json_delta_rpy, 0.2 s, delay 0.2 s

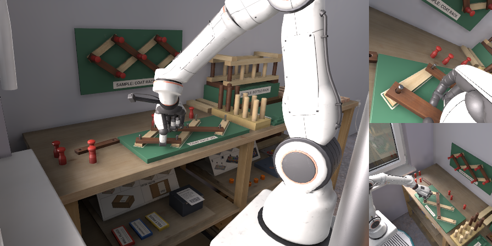R 579 -89 27, 1 -1 -100, 65 -76 2, 12, tips 25 43 154, 26 89 156, 9 64 89, -15 61 79, -31 60 72. Base. Camera -71 601 444, 59 -74 -34, -77 -63 3

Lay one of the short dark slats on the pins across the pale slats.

{"arm": {"position": {"x": 0.0, "y": -0.1, "z": -0.9}, "grip": 0.11, "thumb": {"thumb_x": -0.7, "thumb_y": -7.2, "thumb_z": 2.1}, "index": {"index_x": -1.0, "index_y": 7.0, "index_z": 2.0}}}
